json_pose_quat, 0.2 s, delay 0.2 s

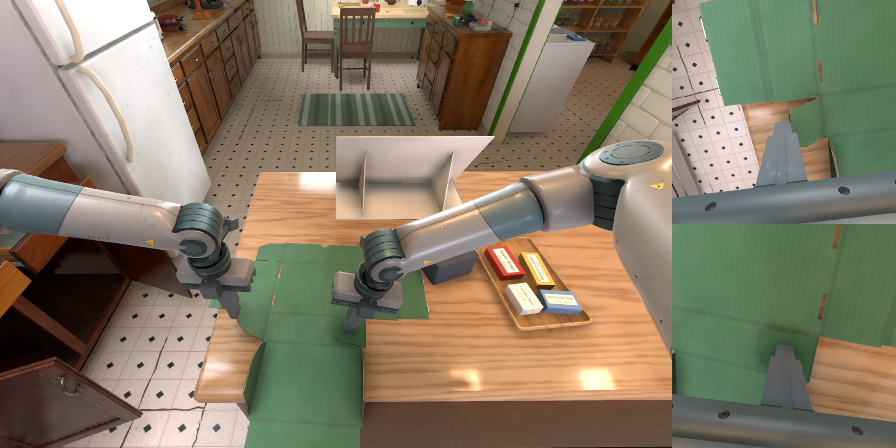R 466 -2 20, 0 20 -98, 1 -98 -20, 0. L 466 251 55, 1 0 -100, 1 -100 0, 0. Base. Camera 136 7 664, 71 5 -70, 7 -100 0
{"right": {"position": [0.466, -0.002, 0.020], "rotation": [0.103, -0.995, -0.004, -0.002], "gripper": 0.000}, "left": {"position": [0.466, 0.251, 0.055], "rotation": [0.000, 1.000, 0.004, 0.004], "gripper": 0.000}, "base": [0.000, 0.000, 0.000]}

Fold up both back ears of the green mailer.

{"right": {"position": [0.466, -0.001, 0.015], "rotation": [0.105, -0.995, -0.004, -0.001]}, "left": {"position": [0.467, 0.184, 0.051], "rotation": [0.073, 0.997, 0.004, 0.002]}}
